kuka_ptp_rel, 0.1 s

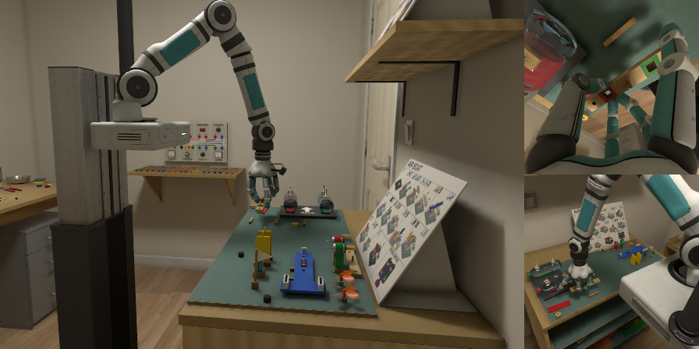R joints -29 42 120 0 18 -150, 436 212 939, 0 0 -100, -100 1 0, 18, tips 0 -20 146, 95 -31 142, 7 14 145, -7 14 145, -97 -31 142. Torso joints 861. Base. Camera 600 -1149 1245, -12 98 -15, 99 12 1

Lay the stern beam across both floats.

PTP_REL {A1 -0.01, A2 -1.05, A3 0.37, A4 0.01, A5 0.68, A6 0.00}
GRIP(3.6)
SET_index({index_x -1.1, index_y 0.0, index_z 0.4})
